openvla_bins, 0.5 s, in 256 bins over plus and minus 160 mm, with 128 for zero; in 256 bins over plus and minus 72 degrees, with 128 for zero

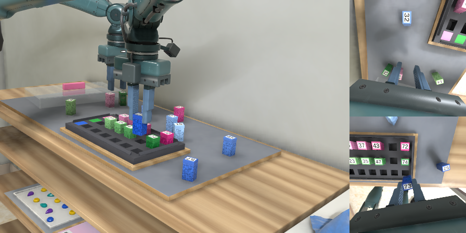R -72 -2 822, -6 95 29, 85 20 -49, 24. L -173 -93 1181, -8 95 30, -73 16 -66, 33. Base. Camera 358, 6 -96 -29

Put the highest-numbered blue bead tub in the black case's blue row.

123 151 141 127 146 133 32 107 128 168 126 128 127 76 128 128 128
